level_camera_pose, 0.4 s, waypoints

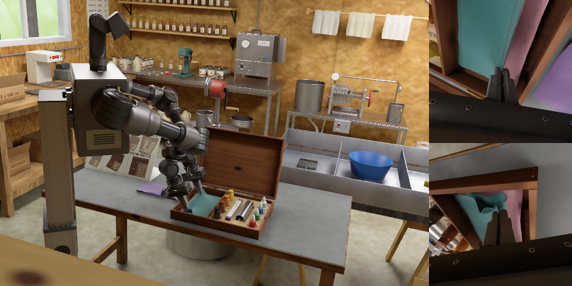R -78 878 1648, 39 92 8, -88 35 32, 2. L -19 878 1812, 36 93 0, -88 35 32, 2. Base. Camera 924, 2 32 95, 100 -6 0
R480719662539592508412535532002 L495720703536593500412535532002 B500500500

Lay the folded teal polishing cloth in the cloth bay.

R478721662541591507413537532000 L493721704539592499413537532000
